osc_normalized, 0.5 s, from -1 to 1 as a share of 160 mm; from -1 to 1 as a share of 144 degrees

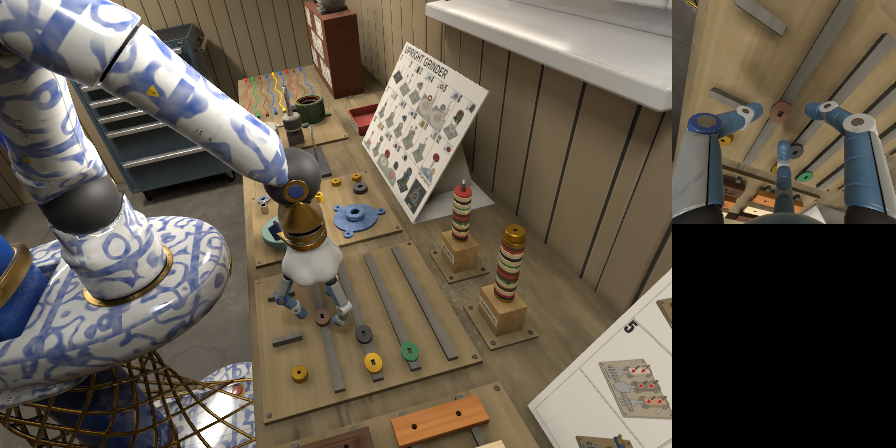R 392 -160 33, 0 1 -100, 100 0 0, 55, tips 0 -36 146, 31 18 146, -31 18 146. Base. Camera 393 -598 532, 8 79 -61, 97 -21 -14

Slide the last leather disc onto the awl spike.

[0.000, -0.002, -0.119, 0.000, 0.000, 0.000, 0.39, 0.000, 0.038, 0.000, -0.040, -0.023, 0.000, 0.038, -0.017, 0.000, 0.000, 0.000, 0.000]
